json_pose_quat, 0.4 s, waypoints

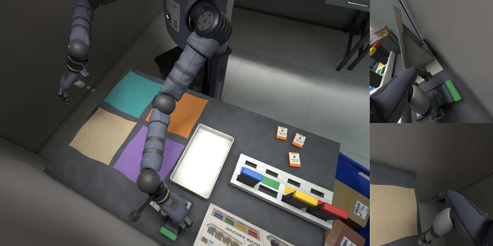R 623 21 200, 0 0 -100, 100 0 0, 96, tips 15 -12 123, 21 106 124, 4 106 125, -13 107 122, -28 104 102. L 488 658 76, 19 12 -97, 54 -84 0, 84, tips 15 3 124, 24 -97 125, 7 -96 125, -10 -40 66, -21 -39 59. Base. Camera 425 732 891, -18 -45 -88, -88 48 -6
{"right": {"position": [0.623, 0.021, 0.200], "rotation": [0.000, -0.707, -0.707, 0.000], "gripper": 0.096, "thumb": [0.015, -0.012, 0.123], "index": [0.021, 0.106, 0.124], "middle": [0.004, 0.106, 0.125], "ring": [-0.013, 0.107, 0.122], "little": [-0.028, 0.104, 0.102]}, "left": {"position": [0.488, 0.658, 0.076], "rotation": [0.030, -0.953, -0.280, -0.109], "gripper": 0.084, "thumb": [0.015, 0.003, 0.124], "index": [0.024, -0.097, 0.125], "middle": [0.007, -0.096, 0.125], "ring": [-0.010, -0.040, 0.066], "little": [-0.021, -0.039, 0.059]}, "base": [0.000, 0.000, 0.000]}

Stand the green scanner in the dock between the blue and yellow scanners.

{"left": {"position": [0.494, 0.661, 0.019], "gripper": 0.085, "thumb": [0.015, 0.004, 0.125], "index": [0.024, -0.096, 0.125]}}
